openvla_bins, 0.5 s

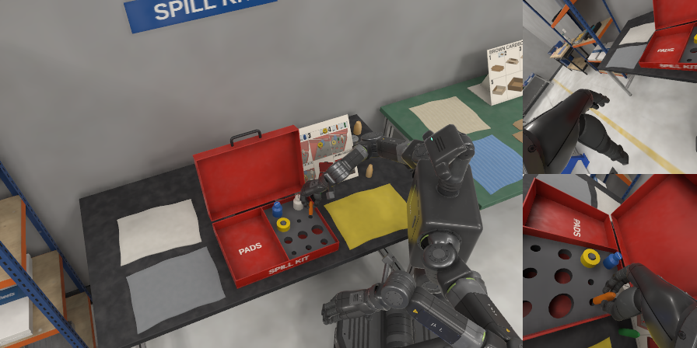R 205 129 1783, 9 70 71, -97 -9 21, 9, tips 15 33 124, 24 58 125, 6 56 125, -10 43 56, -22 42 51. L 242 394 1205, 5 70 71, 98 10 -17, 96, tips 15 12 123, 21 -106 124, 4 -106 125, -13 -107 122, -28 -104 102. Base. Camera 1484, -5 -70 -71

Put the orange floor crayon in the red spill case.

129 133 134 133 126 130 0 128 128 128 129 129 129 128 128 128 128 128 128 128 128 128 128 128 128 128 128 128 255 128 128 128 128 128 128 128 128 128 128 128 128 128 128 128 128 128 128
